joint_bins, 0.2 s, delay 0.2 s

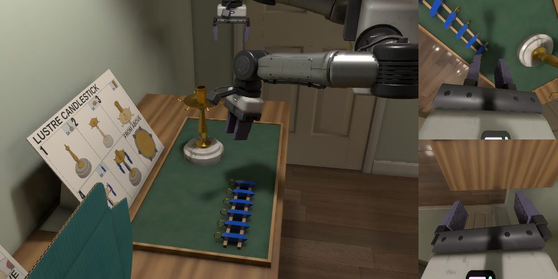R joints 100 17 -79 94 -80 100 -20, 494 -3 287, 2 3 -100, 99 15 3, 94. L joints -9 105 5 122 -93 75 72, 406 473 182, 20 15 -97, 59 -81 -1, 30. Torso joints 385. Base. Camera 286 1350 676, 18 -84 -50, -98 -20 -3

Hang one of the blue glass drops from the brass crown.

128 128 128 128 128 128 128 255 118 124 128 123 131 122 94 82 128 128 128 128
